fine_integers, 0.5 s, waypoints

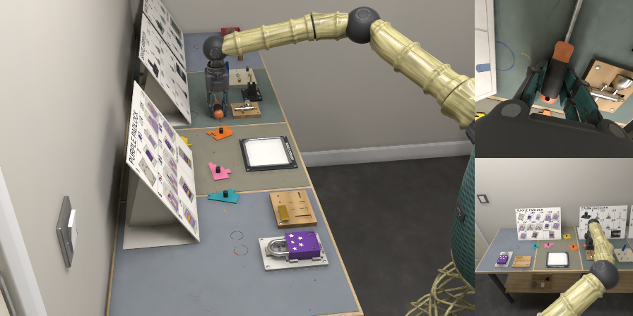R 886 -565 19, -1 0 -100, -98 -20 1, 33. Base. Camera 679 1081 930, 7 -83 -56, -100 -8 -1
88638,-56492,1945,24308,-19849,-99,3250,0,0,0

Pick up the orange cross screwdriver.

88572,-55827,3444,24406,-19929,-192,2463,-3,0,-1
